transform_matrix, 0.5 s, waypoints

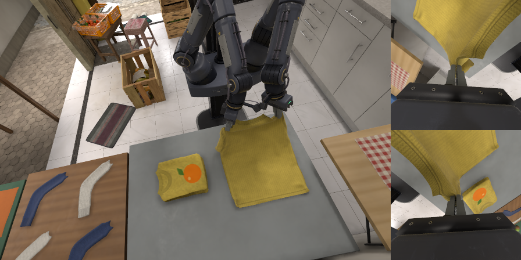R 456 -108 208, 18 -24 -95, 84 -47 28, 2. L 456 119 209, 18 23 -96, -84 -47 -28, 2. Base. Camera 866 -241 911, -53 -1 -85, 20 97 -14
right matrix: 0.517 0.837 0.182 0.456 0.849 -0.473 -0.236 -0.108 -0.111 0.276 -0.955 0.208; gripper: 0.002
left matrix: 0.517 -0.836 0.185 0.456 -0.849 -0.474 0.232 0.119 -0.106 -0.277 -0.955 0.209; gripper: 0.002
base: 0.000 0.000 0.000

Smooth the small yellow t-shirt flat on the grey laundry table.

right matrix: 0.600 0.782 0.169 0.454 0.792 -0.551 -0.261 -0.108 -0.111 0.290 -0.950 0.207; gripper: 0.000
left matrix: 0.608 -0.776 0.168 0.453 -0.787 -0.560 0.259 0.119 -0.107 -0.289 -0.951 0.207; gripper: 0.000
